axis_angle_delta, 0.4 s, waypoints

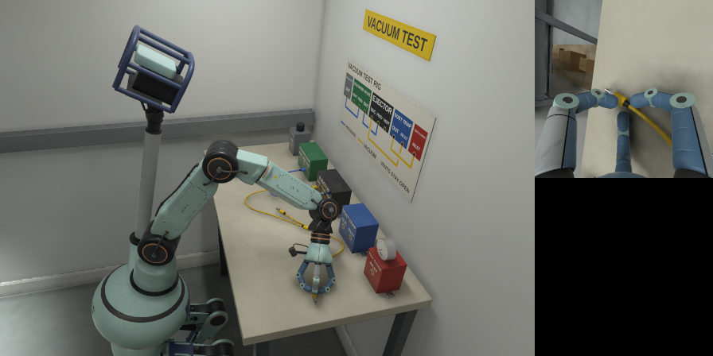R 418 -287 10, -27 -61 -75, 31 68 -66, 21, tips 0 -18 132, 16 9 133, -17 9 133. Base. Camera 79 -973 911, 22 81 -55, 97 -24 2

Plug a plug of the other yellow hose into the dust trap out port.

position: -0.2 -0.6 -0.6; rotation: 0.06 -0.01 1.00 7.3; gripper: 2.0; thumb: 0.0 0.5 0.0; index: -0.3 0.1 0.1; middle: 0.3 0.2 0.1
base: 0.0 0.0 0.0
